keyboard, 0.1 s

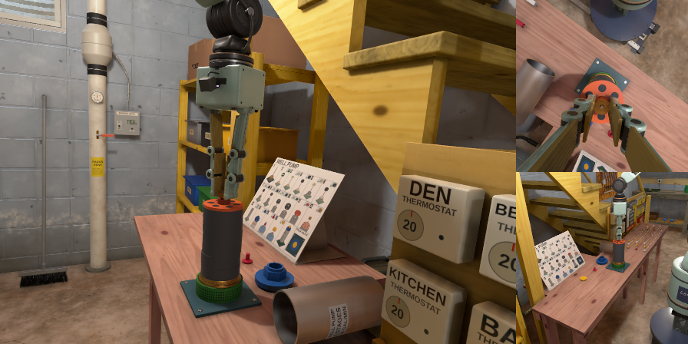R -62 139 680, 0 100 0, -79 0 61, 25. Camera 386, 1 15 99, 100 -7 0

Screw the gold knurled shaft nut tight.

> z13
